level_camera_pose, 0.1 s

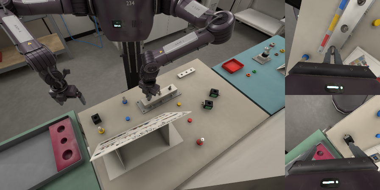R -381 617 398, 0 100 0, 100 0 1, 110. L 25 688 481, 0 100 0, 81 0 -59, 11. Base. Camera 1620, -2 81 58, 100 2 0
R405654350500600500600500501110 L506672370500600500581500441011 B500500500

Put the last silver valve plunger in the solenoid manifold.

L506674370500600500581500441000
